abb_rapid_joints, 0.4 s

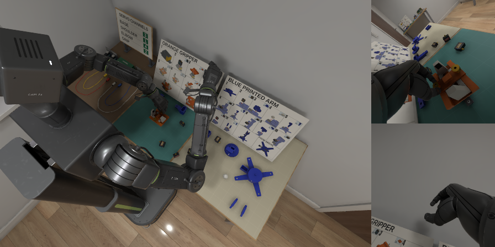R joints 19 27 -11 120 31 -38 31, 583 -146 392, 63 56 -54, 68 -7 73, 11, tips 13 23 104, 13 56 105, 6 36 62, -9 33 56, -18 34 49. L joints 63 35 -101 98 84 -35 -35, 408 25 76, 0 0 -100, 2 100 0, 3, tips 13 -28 104, 14 -50 105, 5 -37 56, -8 -34 50, -18 -33 45. Torso joints 843. Base. Camera 80 -445 1049, 32 29 -90, 61 -79 -4
T_ROB_R: MoveAbsJ [18.8,27.5,-10.8,119.6,31.0,-37.9,31.2], vmax, fine, tool0;
T_ROB_R: g_MoveTo 10.9;
T_ROB_R: Set_thumb [12.7,22.6,104.2];
T_ROB_R: Set_index [13.0,56.1,105.2];
T_ROB_R: Set_middle [5.6,36.1,61.8];
T_ROB_R: Set_ring [-8.6,33.4,55.7];
T_ROB_R: Set_little [-18.5,33.9,48.9];
T_ROB_L: MoveAbsJ [62.7,35.1,-100.5,97.9,83.8,-35.4,-34.6], vmax, fine, tool0;
T_ROB_L: g_MoveTo 3.0;
T_ROB_L: Set_thumb [13.1,-27.8,103.9];
T_ROB_L: Set_index [13.7,-50.1,105.3];
T_ROB_L: Set_middle [5.3,-36.6,55.8];
T_ROB_L: Set_ring [-8.3,-33.8,50.3];
T_ROB_L: Set_little [-17.7,-33.4,45.1];
Set_torso [842.8];
Set_base [0.0,0.0,0.0];

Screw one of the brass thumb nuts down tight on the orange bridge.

T_ROB_R: MoveAbsJ [18.7,27.5,-10.8,119.7,31.0,-37.7,31.2], vmax, fine, tool0;
T_ROB_R: g_MoveTo 10.6;
T_ROB_R: Set_thumb [12.9,22.7,104.2];
T_ROB_R: Set_index [12.9,55.6,105.1];
T_ROB_R: Set_middle [4.8,36.1,61.3];
T_ROB_R: Set_ring [-8.7,34.1,54.9];
T_ROB_R: Set_little [-18.3,33.9,48.9];
T_ROB_L: MoveAbsJ [62.4,29.0,-96.6,87.1,102.7,-51.9,-71.6], vmax, fine, tool0;
T_ROB_L: g_MoveTo 0.0;
T_ROB_L: Set_thumb [18.0,-63.4,83.0];
T_ROB_L: Set_index [21.3,-14.3,82.2];
T_ROB_L: Set_middle [5.4,-37.7,52.9];
T_ROB_L: Set_ring [-8.2,-35.0,47.1];
T_ROB_L: Set_little [-17.8,-34.6,43.1];
